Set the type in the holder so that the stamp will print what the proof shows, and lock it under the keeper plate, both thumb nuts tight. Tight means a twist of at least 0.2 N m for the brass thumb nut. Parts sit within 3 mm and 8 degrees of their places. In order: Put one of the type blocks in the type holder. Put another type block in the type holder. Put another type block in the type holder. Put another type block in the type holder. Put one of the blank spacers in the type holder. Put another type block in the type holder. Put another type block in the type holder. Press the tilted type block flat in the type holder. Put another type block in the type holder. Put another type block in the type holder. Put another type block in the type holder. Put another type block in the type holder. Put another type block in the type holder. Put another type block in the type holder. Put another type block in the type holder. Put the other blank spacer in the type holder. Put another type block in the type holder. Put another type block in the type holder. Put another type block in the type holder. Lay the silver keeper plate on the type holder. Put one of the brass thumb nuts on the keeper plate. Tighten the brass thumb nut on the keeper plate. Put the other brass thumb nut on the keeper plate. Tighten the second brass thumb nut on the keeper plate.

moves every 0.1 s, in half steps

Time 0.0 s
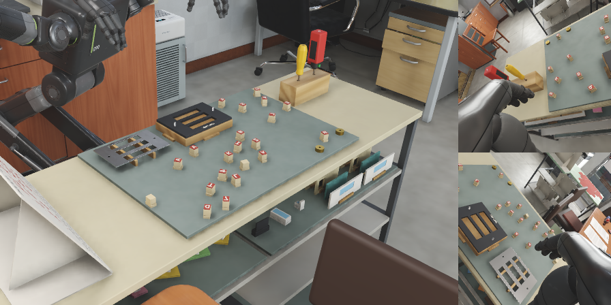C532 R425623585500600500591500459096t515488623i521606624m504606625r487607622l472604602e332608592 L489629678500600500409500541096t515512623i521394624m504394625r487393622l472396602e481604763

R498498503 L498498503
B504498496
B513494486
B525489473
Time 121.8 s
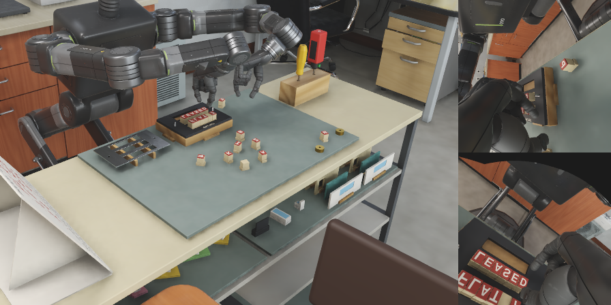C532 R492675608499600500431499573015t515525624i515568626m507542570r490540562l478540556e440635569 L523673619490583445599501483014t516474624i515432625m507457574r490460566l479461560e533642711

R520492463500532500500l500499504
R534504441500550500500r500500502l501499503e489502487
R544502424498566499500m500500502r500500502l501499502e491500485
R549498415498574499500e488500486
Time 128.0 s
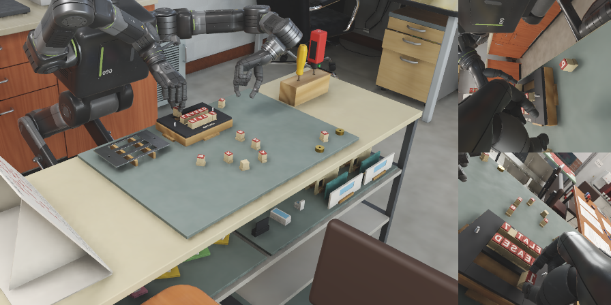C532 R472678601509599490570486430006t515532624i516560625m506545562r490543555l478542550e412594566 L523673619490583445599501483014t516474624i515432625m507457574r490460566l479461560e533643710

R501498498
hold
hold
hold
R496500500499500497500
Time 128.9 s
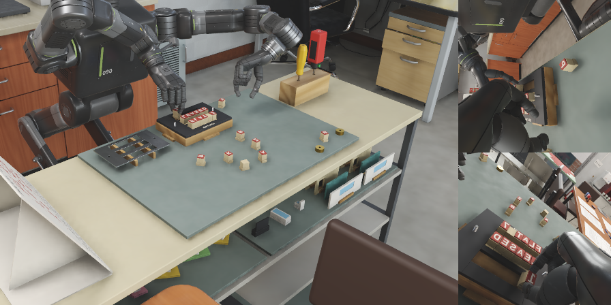C532 R472679600511599491570486430006t515532624i516560625m506545562r490543555l478542550e411595565 L523673619490583445599501483014t516474624i515432625m507457574r490460566l479461560e533643710

R496502502502500501500
R497500501504500505500
R500500496512500512500
R501502491517500515500
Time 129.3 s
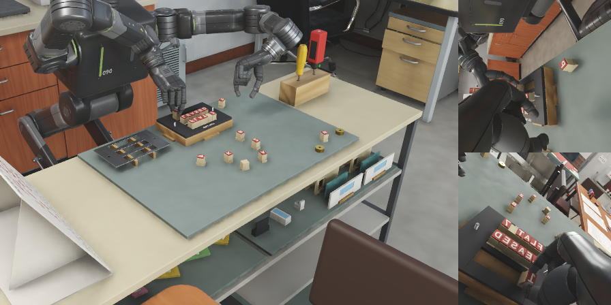C532 R472680600507600494570491429006t515532624i516561625m506545562r490543555l478542550e411596563 L523673619490583445599501483014t516474624i515432625m507457574r490460566l479461560e533643710

R500504493514500511500
R499502495507500507500
hold
R497498501
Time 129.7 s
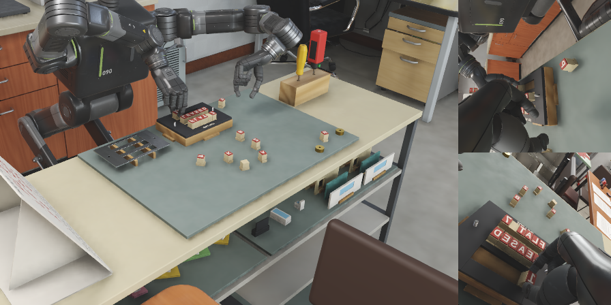C532 R472681599501600501570500429006t515532624i516560625m506545562r490543555l478542550e409598560 L523673619490583445599501483014t516474624i515432625m507457574r490460566l479461560e533643710

hold
hold
Rt501513496i502487495
R497500501t500506498i501494498
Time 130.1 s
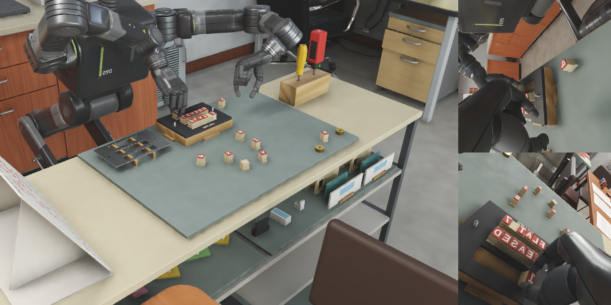C532 R472681599501600501570500429006t515532624i516560625m506545562r490543555l478542550e409598560 L523673619490583445599501483014t516474624i515432625m507457574r490460566l479461560e533643710

Rt500499500i500501500
Rt500499500
R496498500t500498500i500501500
R495498501t500498500i500502500
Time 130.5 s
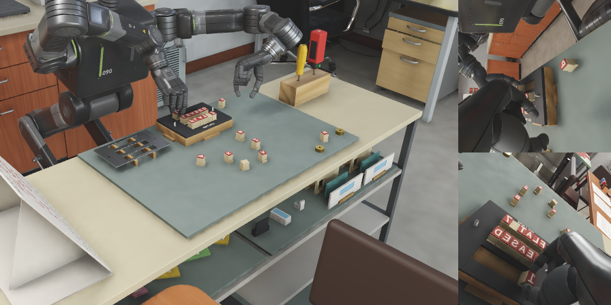C532 R471681599501600501570500429009t515530624i515563625m506545562r490543555l478542550e409598560 L523673619490583445599501483014t516474624i515432625m507457574r490460566l479461560e533643710

R495490501t500497500i500504500
R496480502
R497466501m500500502r500499502l500499501
R498460496500498500500t500499500i499501500m500499507r500498504l500499503e477484503
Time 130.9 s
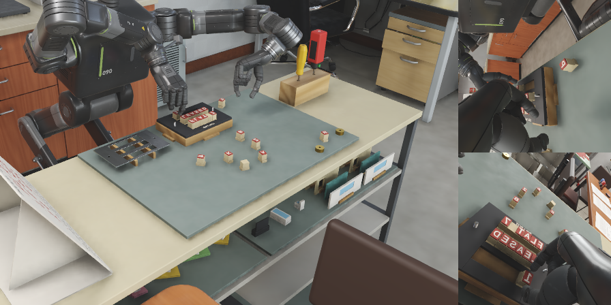C532 R471678599501600501570500429013t515527624i515566625m506545563r490543556l478542551e407597560 L523673619490583445599501483014t516474624i515432625m507457574r490460566l479461560e533643710

R503468472500488500500i499501500m500498507r500497505l501498506e459496482
R509486442500474500500t500499500i500501500m500499504r500499506l500500504e443520456
R517496403500458500500m500499504r500499503l500500502e419548429
R521498377500446500500r500500502l500500502e403564425 L496498495
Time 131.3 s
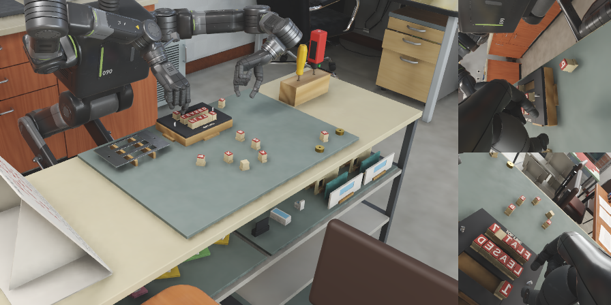C532 R474674589501600501581500441014t515526624i515568625m506543569r490541562l478540556e396600552 L523673619490583445599501483014t516474624i515432625m507457574r490460566l479461560e533643710

R522498368500440500500m500499503r500500502e404568434 L487500478501500498500
R521498373498440499500m500500502r500500502 L478504459503500499500e506494459
R522496375499442497500r500500502l500500502 L469502436505500499500e506490440
R522496380499446497500r500500502 L459502421505500499500e505488419
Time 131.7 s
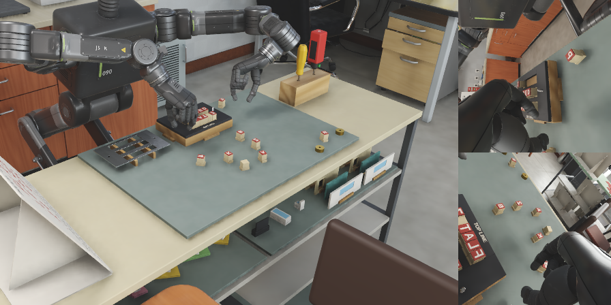C532 R479674563500600501598501478014t515526624i515568625m506542573r490540564l478540558e381613542 L520674611490584447599501483014t516474624i515432625m507457574r490460566l479461560e534642703

R522496380499446497500m500501501l501500501e493582470 L453504408505500499500e502490405
R523496378497444498500e517604468 L451510400505500499500e495494396
R521498377498442499500m500501501l501499501e542608477 L450518394508500498500e487498387
R520500383498446499500e564578492 L446518390508500498500e478498379
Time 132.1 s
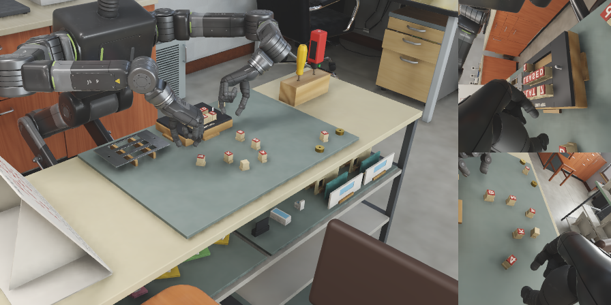C532 R484673538500600501599500516014t515526624i515568625m506543573r490540566l479540559e383631536 L511677591491587451599501483014t516474624i515432625m507457574r490460566l479461560e534640683

R517500396498450499500 L444516388508500498500e467498377
R514496419497460498500 L443512383507498497500e454498369
R510494445497472498500 L440512379507498497500e439500366
R506496471498486499500 L444510388505500499500e428502372
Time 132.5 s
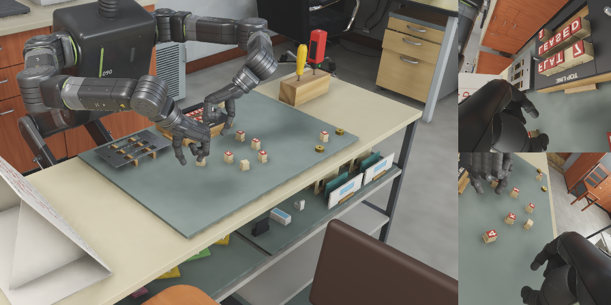C532 R488674521500600501590499543014t515526624i515568625m506543574r490540566l479539560e397637538 L500680567492590457599501483014t516474624i515432625m507457574r490460566l479461560e525639657

L451508404505500499500e423504388
L464506429504500498500e433504414
R498498503497500501500 L475508452e448506440
L489504477
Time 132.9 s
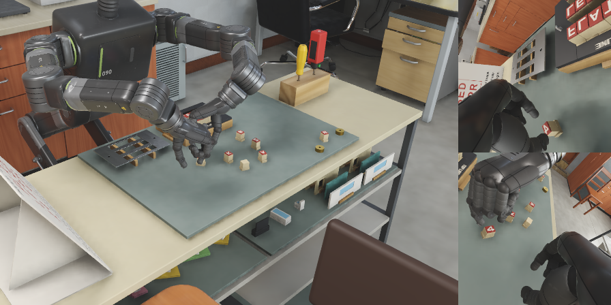C532 R488674520500600501589499545014t515526624i515568625m506543574r490540566l479539560e399637539 L492682552492591460599501483014t516474624i515432625m507457574r490460566l479461560e512640639

hold
hold
hold
L501498503
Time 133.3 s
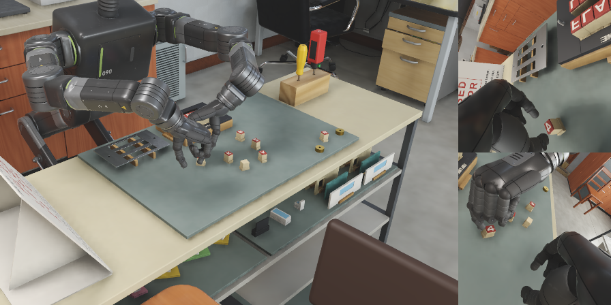C532 R488674520500600500589500545014t515526624i515568625m506543574r490540566l479539560e399637539 L492683550493591460599500483014t516474624i515432625m507457574r490460566l479461560e511640638

hold
hold
R500496504
hold
R500496504
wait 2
L501516503500498500500t500497500i500505500
L502530504t499496500
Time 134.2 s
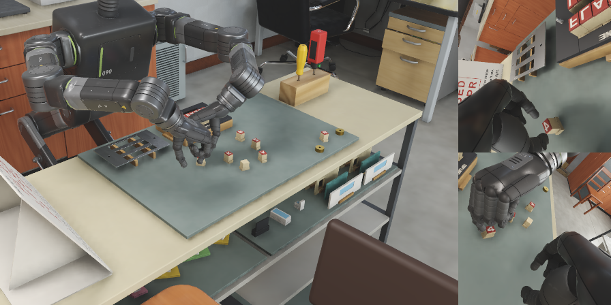C532 R488674520500600500589500545014t515526624i515568625m506543574r490540566l479539560e399637539 L492685550493591460599500484012t516473624i515435626m507457574r490460566l479461560e511641638

L501528505i500505500
L500514504t499497500i500505500
Lt500497500
Lt500501500i500502499
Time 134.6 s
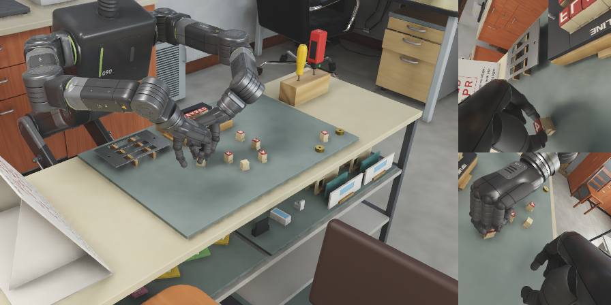C532 R488674520500600500589500545014t515526624i515568625m506543574r490540566l479539560e399637539 L492688550493591460599500484007t515470624i515439626m507457574r490460566l479461560e512643638

Lt501495499i501506498m500500499r500500499l500500499
L501494503t502489497i502512496m500500497r500500497l500500497
L501470503t502484495i502515495
L500446504500498500500i502514495m500500497r500500497
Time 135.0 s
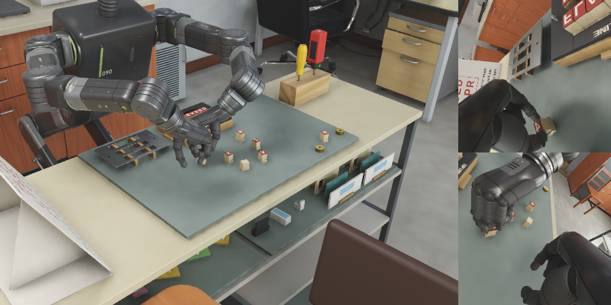C532 R488674520500600500589500545014t515526624i515568625m506543574r490540566l479539560e399637539 L492686550493591460599500484006t515470624i516441625m507456572r490460564l479460557e512642638

R500496504 L495442511500488500500t501484495m500500497r500500497l501499498
L492458521502476501500m500500497l501499498e529472537
L489476533501460503500m500500497r500500497l501499498e550474563
L486490546498446503500m500500497r500500497l500500498e560470586
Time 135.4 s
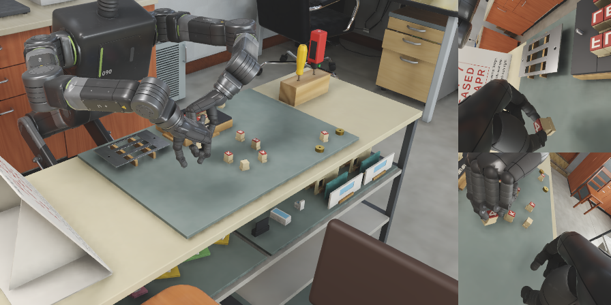C532 R488674520500600500589500545014t515526624i515568625m506543574r490540566l479539560e399637539 L491678554501592460600501505006t515469624i516440625m507456568r490460560l479459554e517636645

L480484556498432503500e555452599
L477466561497422505500m500500497r500499497l500500498e535420596
L475462560497424505500e512400584
L477472554497432505500m500500497l500499498e487390564
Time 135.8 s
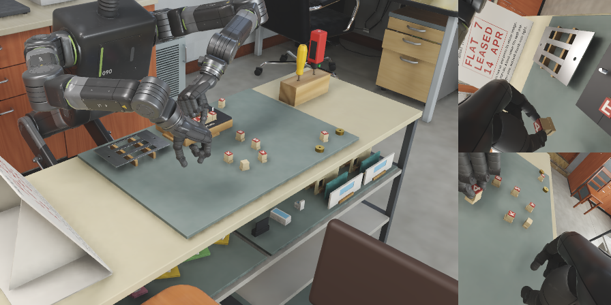C532 R488673520500600500589500545014t515526624i515568625m506543574r490540566l479539560e399637539 L487673565519591463585503553006t515469624i516440625m507456565r491459557l479459552e525621665

L479478546499438506500e457374544
L483486539500448504500m500499498r499499499e438378525
L485490533498456503500e424388513
L487498532499460502500e423408503
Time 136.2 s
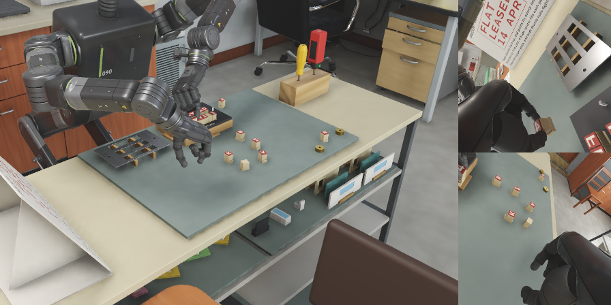C532 R488674520500600500589500545014t515526624i515568625m506543574r490540566l479539560e399637539 L484670573529591470561506579006t515469624i516440625m507455563r490458556l478459551e513596671

L488498530499460502500e441438501
L487500532499458502500e477478503
L484502542498444503500e516516500
L481498550495428501500e528530489
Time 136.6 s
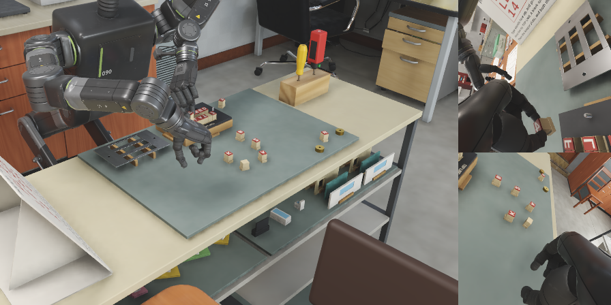C532 R488674520500600500589500545014t515526624i515568625m506543574r490540566l479539560e399637539 L482671580536591481531507595006t515469624i516440625m507455563r490458556l478459551e507590672

L480492556493418500500e496508472
L478494559493412500500e471496452
L477496561496412500500e462500435
L477500561497412498500e473522421
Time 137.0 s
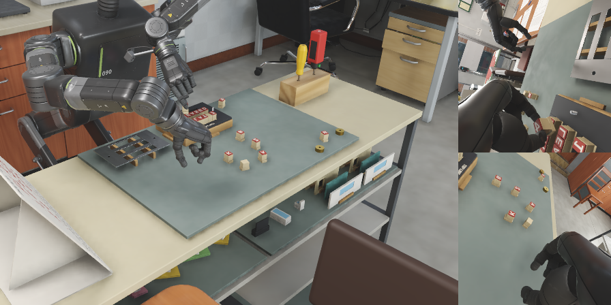C532 R488673520500600500589500545014t515526624i515568625m506543574r490540566l479539560e399637539 L478670592542591500473512595006t515469624i516440625m507455563r490458556l478459551e505591664

L482500557499418497500e466518425
L485502552499428497500
L488506539499446497500
L490514529501464498500
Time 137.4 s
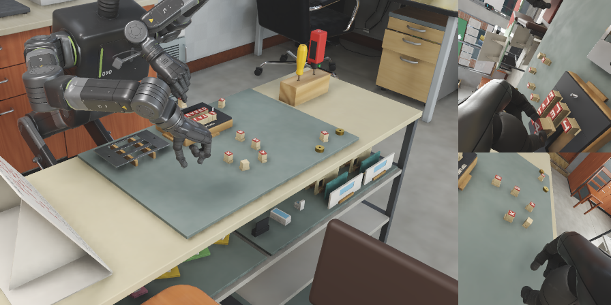C532 R488674520500600500589500545014t515526624i515568625m506543574r490540566l479539560e399637539 L475671602539590517435515574006t515469624i516440625m507455563r490458556l478459551e497593653

L494530517502480501500
L499538509
L501530503
L499512502
